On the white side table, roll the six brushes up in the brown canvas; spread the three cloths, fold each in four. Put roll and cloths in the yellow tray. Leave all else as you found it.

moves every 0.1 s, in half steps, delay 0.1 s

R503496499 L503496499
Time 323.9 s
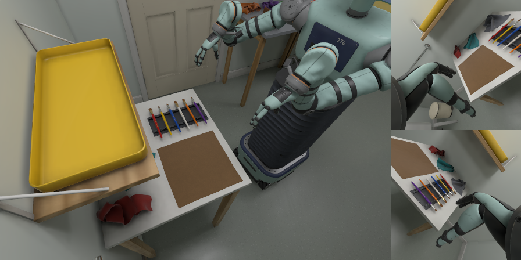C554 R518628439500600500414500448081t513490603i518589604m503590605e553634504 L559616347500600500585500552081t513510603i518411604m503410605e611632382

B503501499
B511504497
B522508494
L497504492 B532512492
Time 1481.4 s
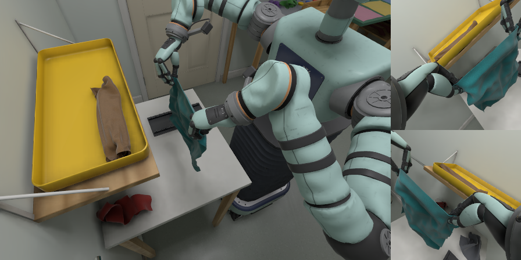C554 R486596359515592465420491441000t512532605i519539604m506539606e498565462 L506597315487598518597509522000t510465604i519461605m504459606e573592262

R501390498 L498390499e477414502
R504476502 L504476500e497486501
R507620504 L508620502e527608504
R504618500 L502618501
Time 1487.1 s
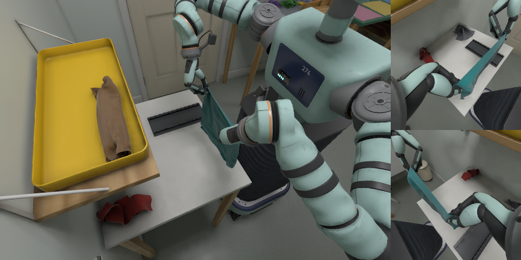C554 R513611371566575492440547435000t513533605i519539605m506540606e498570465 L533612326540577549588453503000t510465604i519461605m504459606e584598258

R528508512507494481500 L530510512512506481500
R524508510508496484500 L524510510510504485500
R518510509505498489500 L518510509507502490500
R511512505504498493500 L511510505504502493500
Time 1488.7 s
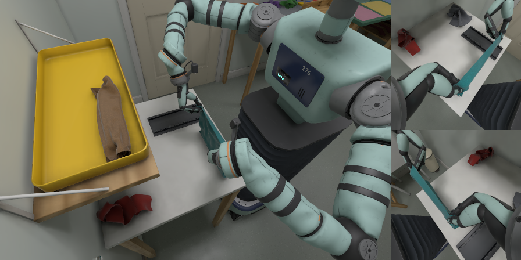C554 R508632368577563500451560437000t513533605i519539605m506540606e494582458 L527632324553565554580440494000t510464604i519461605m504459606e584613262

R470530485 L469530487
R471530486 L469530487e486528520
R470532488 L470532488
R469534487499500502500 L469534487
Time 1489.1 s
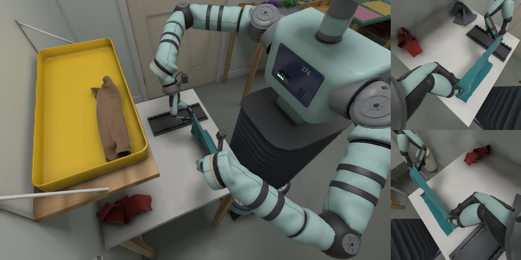C554 R500639365578563500451560437000t513533605i519539605m506540606e493588453 L520639321553565554580440494000t510464604i519461605m504459606e581618266

R467534486 L468534484
R467536486498500504500 L467536486498500504500
R468536484 L467536486
R468536484 L467536486
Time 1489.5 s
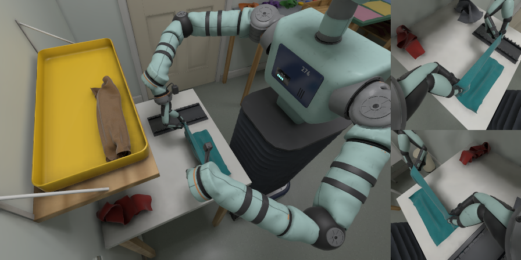C554 R492648362577564500451559436000t513533605i519539605m506540606e492594448 L512648317552566554580441494000t510464604i519461605m504459607e578622270

R469536487498502504500 L467534486498498504500
R469534487 L469532487
R469530487498500504500 L470530488498500504500
R473528487500500504500 L473528487497500505500
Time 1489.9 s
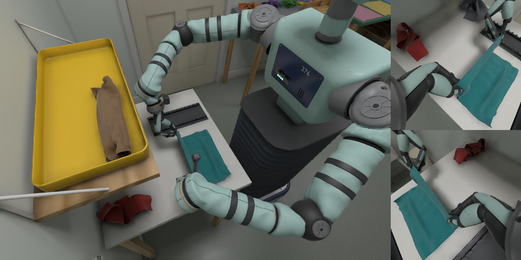C554 R485656358576565499450558436000t513533605i519539605m506540606e492599442 L504656314551567554581442495000t510464604i519461605m504459607e574624275

R473526487 L472526488
R473524487498500504500 L472524488
R473522487 L472522488498500504500
R472522488498500504500 L472522488
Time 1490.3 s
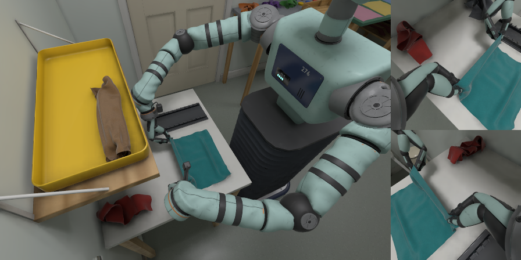C554 R478663355575566499449557435000t513533605i519539605m506540606e493604435 L498663311550568554582443495000t510464604i519461605m504459607e569625280

R474522489 L474520489498500504500
R477520488500502504500 L475520488
R479518489 L479518489498498504500
R482514491498500504500 L482512491
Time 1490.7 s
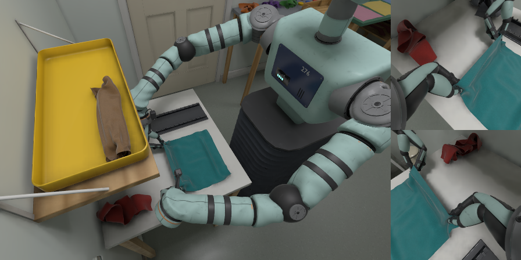C554 R472668352574567498448556436000t513533605i519539605m506540606e494607427 L491668308549569553583444495000t510464604i519461605m504459607e564624285

R487508494 L487508494498500504500
R493506496 L490504497
hold
L502498501
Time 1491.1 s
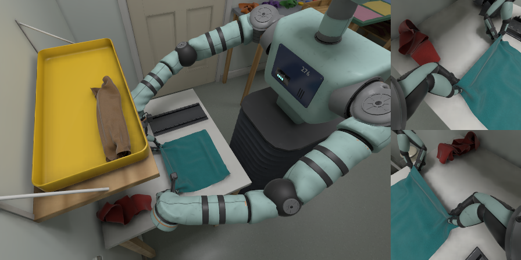C554 R469671351573568498447555435000t513533605i519539605m506540606e495609422 L488671307548570553584446495000t510464604i519461605m504459606e560622288

R502496501
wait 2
Ri497489495 Li497512494m500509495
Rt502514495i498496498m498498498 Lt504490496i498504498m499502497
Rt501498499i499509501m498510500 Lt503506500i500490502m499490499
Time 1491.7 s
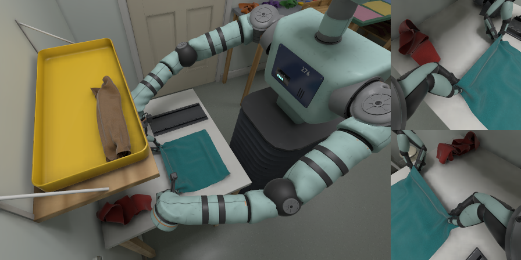C554 R468671351573568498447555435000t512533605i519539605m506540606e495609421 L488671307548570553584446496000t510464604i519461605m504459607e560622288

Rt501487500i500515501m498518500 L502494501t503517501i500481501m499485499
Rt501485499i500521501m498519499 Lt503519501i500481501m500486499
Rt501486499i500519499m499514499 Li499485499m500488499
Rt500493500i500510499 Lt500506500i499493499
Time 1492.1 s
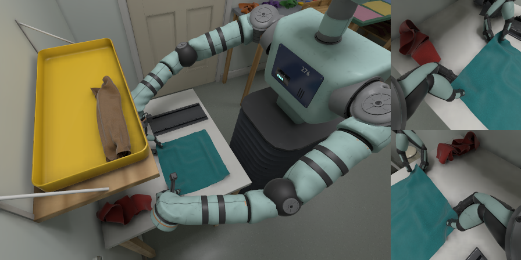C554 R468671351573568498447555435016t513524605i518551606m504554606e495609421 L488671307548570553584446496018t512476605i518446606m503445606e560622288

Rt500498500 Lm500496500
R502498501m500506501 Lm500497501
R502498501 Lm500497501
Li500501500
Rm499506501
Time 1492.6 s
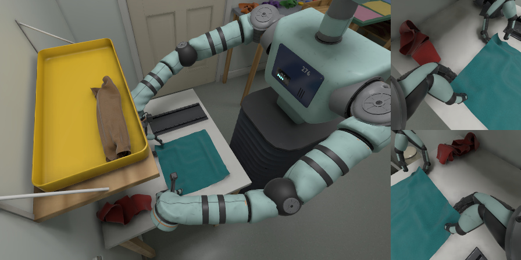C554 R468671351573568498447555435030t513518604i518561605m504559604e495609421 L488671307548570553584446496030t513482605i517439605m504441605e560622288

Rm499506502 Lm500496501
R504496502 L504496502
L502494501
R502496501 L502494501
Lm499498501
R504494502 L504494502
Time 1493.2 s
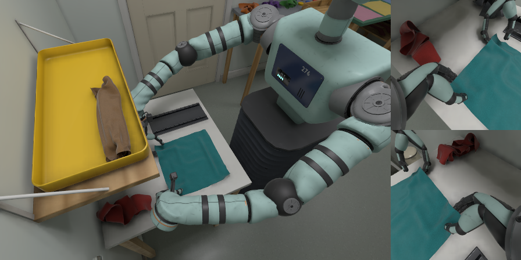C554 R468670351573568498447555435031t513518604i518561605m503561605e495609421 L488670307548570553584446496031t513482605i517440605m504438605e560622288

R502492501 L503492499
R496492504500502504500 L499492493497498501500
R488490505501502507500m500499500 L496490487494498504500m500501499
R479488507502504510500m500497499 L492488480492496507500m501502499
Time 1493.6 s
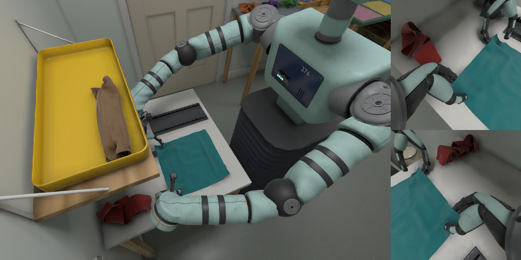C554 R468669351572569498446554435033t513518604i518561605m503565606e495608422 L488670306547571553584446497031t513482605i517440605m503437606e560621287

R473486509502506514500m501496499 L490486475488494510500
R478484509503506517500e493480510 L491484478487494509500
R486482506502506519500t500497500i500503500m500502500e492478516 L495482484486494511500t500503500i500496500m500497500
R495476506502506519500t500495500i500504500m500504500e492476525 L501474494486494511500t500505500i500495500m500496500
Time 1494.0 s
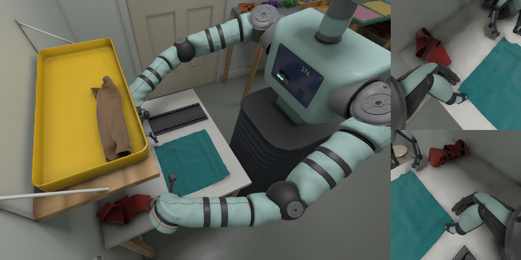C554 R462668352565576496439549438031t513518604i518561605m504561605e494605424 L485668301541577548587451504031t513482605i517440605m504439605e561620285

R504468504502506519500i500504500m500504500 L506468501486492511500m500496500
R512460504502506519500 L511462505485492513500e523510485
R515458505503508521500 L514458507485492513500
R514464507503508521500 L516466508485492513500
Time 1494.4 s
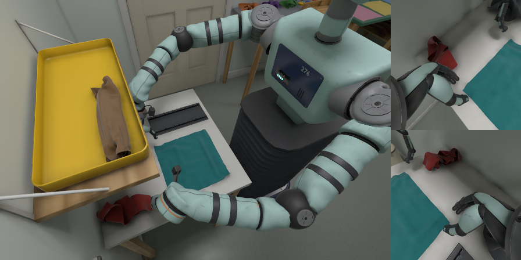C554 R461662353553585495429540442039t513513604i518565605m504565605e491598432 L485662300531586540591460514039t512487605i517435605m504435605e566622280

R517474506502506519500 L518474509485494513500
R522484509502506519500 L521486511486494511500
R530494512504508520500 L527494513486492511500
R538500514504508520500 L534500517484492510500
